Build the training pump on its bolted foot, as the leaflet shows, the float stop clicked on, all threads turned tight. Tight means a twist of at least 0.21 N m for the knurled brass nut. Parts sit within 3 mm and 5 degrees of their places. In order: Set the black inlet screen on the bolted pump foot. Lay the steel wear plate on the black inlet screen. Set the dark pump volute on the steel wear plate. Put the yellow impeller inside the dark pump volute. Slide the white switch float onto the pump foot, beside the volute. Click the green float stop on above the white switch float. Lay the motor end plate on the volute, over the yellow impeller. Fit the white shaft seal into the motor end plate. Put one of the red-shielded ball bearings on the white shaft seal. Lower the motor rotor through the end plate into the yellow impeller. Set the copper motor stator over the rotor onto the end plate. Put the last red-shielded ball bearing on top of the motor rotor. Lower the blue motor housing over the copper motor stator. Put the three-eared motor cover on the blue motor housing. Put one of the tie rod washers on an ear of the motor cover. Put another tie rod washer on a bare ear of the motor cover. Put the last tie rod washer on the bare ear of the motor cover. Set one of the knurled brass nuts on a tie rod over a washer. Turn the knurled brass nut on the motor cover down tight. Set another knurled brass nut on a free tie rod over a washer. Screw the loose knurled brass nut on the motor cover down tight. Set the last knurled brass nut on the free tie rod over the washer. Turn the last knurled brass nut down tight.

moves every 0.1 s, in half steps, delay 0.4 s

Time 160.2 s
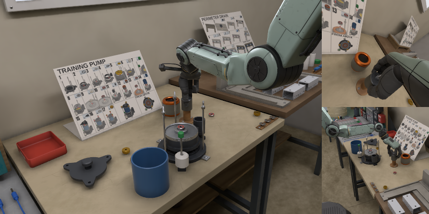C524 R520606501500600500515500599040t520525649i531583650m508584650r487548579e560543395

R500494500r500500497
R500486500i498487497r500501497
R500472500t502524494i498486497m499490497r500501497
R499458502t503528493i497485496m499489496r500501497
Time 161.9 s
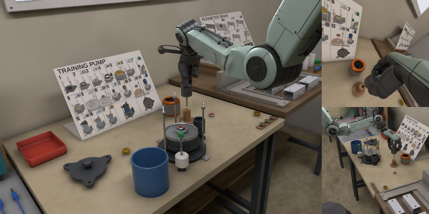C524 R519590501500600499515500599037t519527649i531583650m508583649r487552568e559543395

R490444433500466500500t505532490
R488444429500464500500
R486444428498464499500
R486446425498464499500
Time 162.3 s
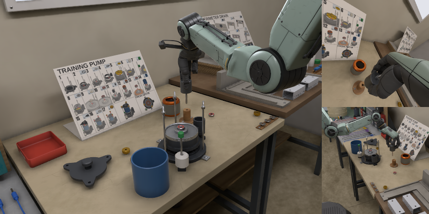C524 R518582494500600500502500600037t519527649i531583650m508583649r487552568e562546389

R486446425497464500500
R487448423497464500500
R489448424497462500500
R488450426497462500500
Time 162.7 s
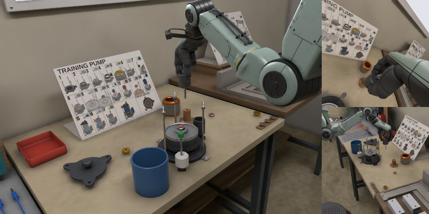C524 R516571479501600501476499597036t520527649i531583651m508583650r487552568e566549381

R486452428499464502500
R487454430500466500500
R489466444498472499500
R491484458497480500500
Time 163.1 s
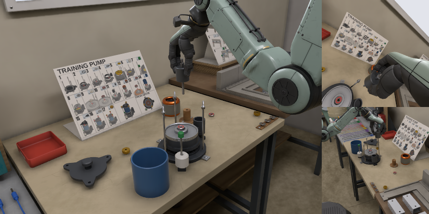C524 R513560462500600501450499586036t520527649i531583651m508583649r487552568e568551376

R495500474497488500500
R496514485497492500500
R496536492
R500558497
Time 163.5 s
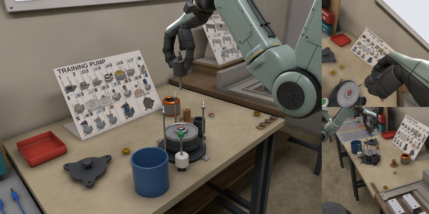C524 R510552449500600502431499573036t520527649i531583651m508583649r487552568e569551374

R502568497
R501568498
R501570498
R501566498
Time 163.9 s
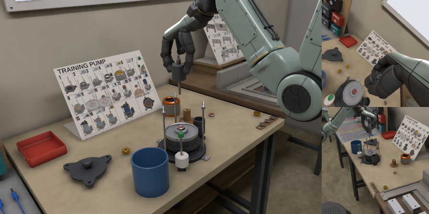C524 R509559446500600500428500569036t520527649i531583651m508583650r487552568e572552369

R501548498
R500528500
R500512500
R500504500t503531490
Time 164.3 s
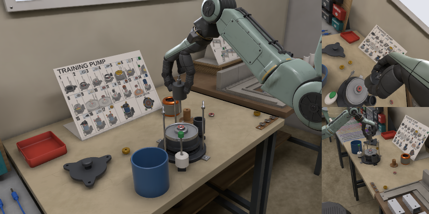C524 R509575446500600500428500569036t520527649i531583651m508583650r487552568e577553361

R501500498
R501498498
R500496500
R500496500
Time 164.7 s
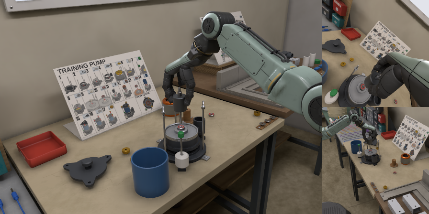C524 R509581446500600500428500569036t520527649i531583651m508583650r487552568e578553360

hold
hold
R502502501
R502510501
R503514500
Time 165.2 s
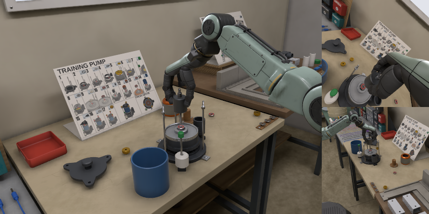C524 R509582446500600500428500569036t520527649i531583651m508583649r487552568e578553359

R501514498
R501518498
R501522498
R501524498
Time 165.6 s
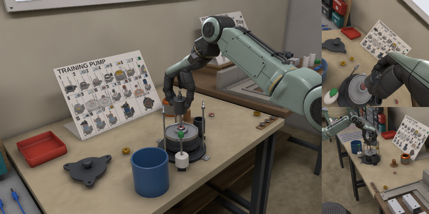C524 R510585446500600500428500569036t520527648i531583651m508583649r487552568e578553359

R500522500
R500520500
R501516498
R501512498
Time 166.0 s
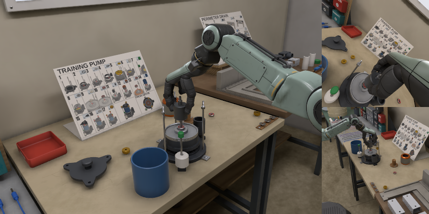C524 R510590446500600500428500569036t520527648i531583651m508583649r487552568e579553357

R500510500
R500508500
R500506500
R501502498
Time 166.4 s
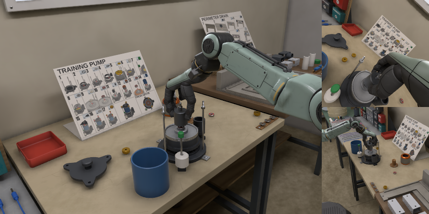C524 R510595446500600500428500569036t520527648i531583651m508583649r487552568e580553356

hold
hold
R500504500t502524494i498486496m500490496
Rt500508499i499495499m500496499
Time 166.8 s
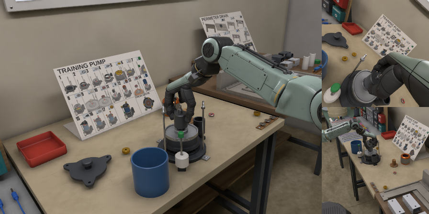C524 R510597446500600501428499569036t520527648i531583651m508583649r487552568e580553356

R501502498t501500500i500501500m500501500
Rt501500500
Rt500500499i500501500m500501500
Rt500499500i500501500m500501500
Rt500498500i500503500m500503500
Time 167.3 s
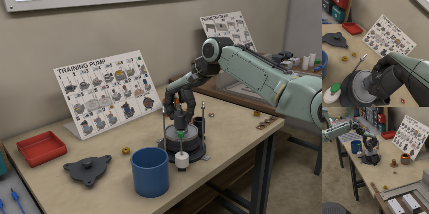C524 R510597446500600501428499569038t519526649i531583651m508583649r487552568e580553356

Rt500494500i499508499m500507500r500498503
Rt500493500i499509499m500510500r500497507
Rt500495500i500506499m500506500r500497508
Rt500498500i500502500m500502500r500499507
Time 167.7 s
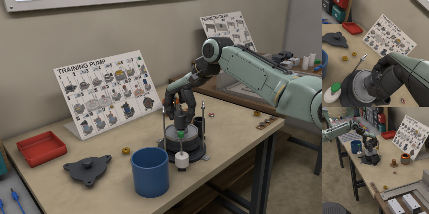C524 R510597446500600501428500569043t520524648i531586651m508586650r487552568e580553356

Rr500500505
R500496500i500499500r500500503
R500484500i500499500
R500466500t500501500
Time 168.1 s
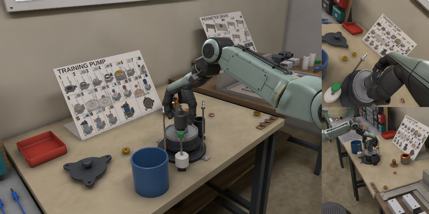C524 R510597446500600501428500569057t520518648i531595650m508595650r487549576e580553356

R500446500r500500501
R500432500499498502500
R499426502
R499426502500500500500t500498500i500502500m500502500
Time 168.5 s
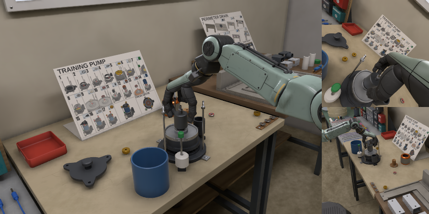C524 R510593446500600501428499569057t520518648i531594650m508594650r487549579e580553357

R499436512t500494500i500506500m500505500
R497452528498504499500t500491500i500509500m500508500
R495480554498510499500t500489500i500510500m500510500
R493504577498514499500t500489500i500510500m500511500
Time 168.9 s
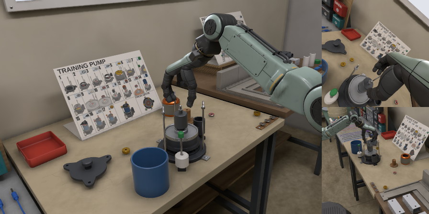C524 R510578446499600501427499569057t520518648i531594650m508595650r487549580e578553360

R493520594500516500500t500489500i500511500m500511500
R492528601500516500500
R492532601500516500500
R492532601503518500500
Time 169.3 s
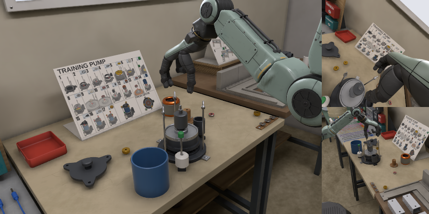C524 R509572457499600500432500573081t519506649i531606650m508606650r487549580e572552371

R494534602503518500500
R491534603503518500500
R491534603503518500500
R492534601503516500500
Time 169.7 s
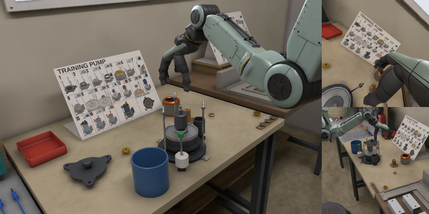C524 R507579479500600499442501581095t519499648i531614650m508613650r487549580e566548385

R494534592504514501500
R494532582504514501500
R495536571503514502500
R496542559504510501500
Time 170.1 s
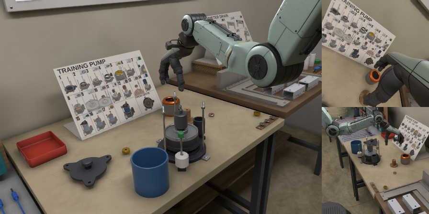C524 R505587501501600498453502588096t519499648i531614650m508613650r487549580e559540401

R497546545503508500500
R498538526
R498530509
R500520500
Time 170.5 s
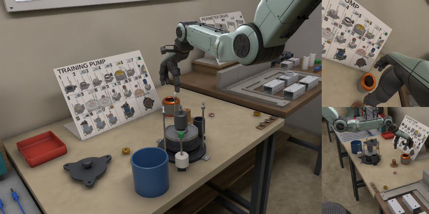C524 R504595518500600499461501592096t519499648i531614650m508614650r487549580e555531414

R498510499
R500504500
R500504500
hold
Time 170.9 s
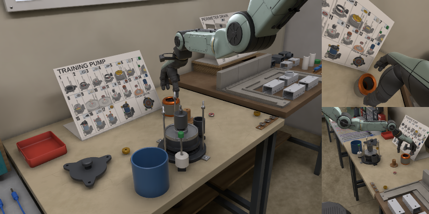C524 R504602521500600499463501593096t519499648i531614650m508614650r487549580e553527418

hold
R500500500
hold
hold
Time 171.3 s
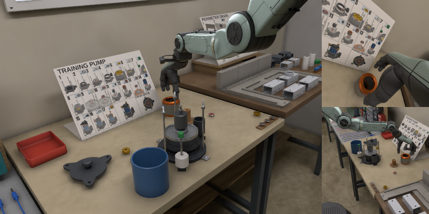C524 R504603521500600500463500593096t519499648i531614650m508614650r487549580e553527418

hold
R498514499
R498530499
R501538498
R501538498
R500536500
R500528500502502501500
